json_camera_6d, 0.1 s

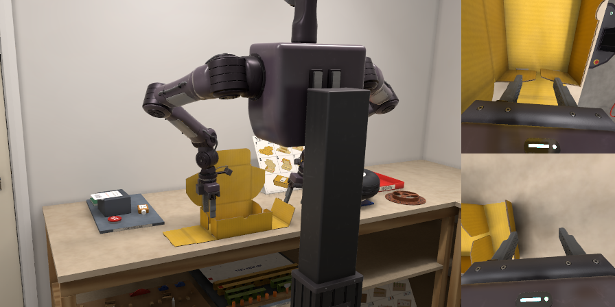R 268 199 1862, -28 90 33, 88 11 46, 75. L -80 220 1687, 3 97 24, 42 21 -89, 57. Base. Camera 664, 1 -98 -22
{"right": {"position": [0.268, 0.199, 1.862], "rotation": [-0.381, -0.420, 0.824, 0.880, 0.108, 0.462], "gripper": 0.075}, "left": {"position": [-0.080, 0.220, 1.687], "rotation": [0.909, -0.126, 0.398, 0.417, 0.207, -0.885], "gripper": 0.057}, "base": [0.000, 0.000, 0.000]}

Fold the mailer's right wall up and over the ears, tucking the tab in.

{"right": {"position": [0.243, 0.217, 1.854], "rotation": [-0.353, -0.486, 0.799, 0.879, 0.119, 0.461], "gripper": 0.075}, "left": {"position": [-0.081, 0.227, 1.689], "rotation": [0.909, -0.128, 0.398, 0.416, 0.200, -0.887], "gripper": 0.058}, "base": [0.000, 0.000, 0.000]}
